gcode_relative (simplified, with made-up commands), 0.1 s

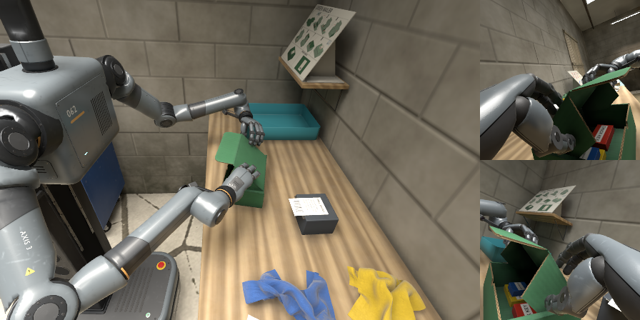R 536 38 133, 18 72 -67, 63 44 64, 45, tips 16 16 123, 26 78 124, 6 77 124, -15 78 121. L 569 263 133, -5 -74 -67, -48 60 -64, 44, tips 17 -17 124, 26 -77 125, 6 -77 124, -15 -78 121. Base. Camera 497 -575 662, 4 80 -59, 100 -1 5

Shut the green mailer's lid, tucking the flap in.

T1 G91 G1 X-4.3 Y-0.2 Z-5.5 A-1.7 B0.6 C1.7 S44.1
T1 M100 (index) 0.0 -0.7 1.1
T2 G91 G1 X-4.0 Y0.9 Z-5.6 A1.3 B0.1 C-1.2 S42.4
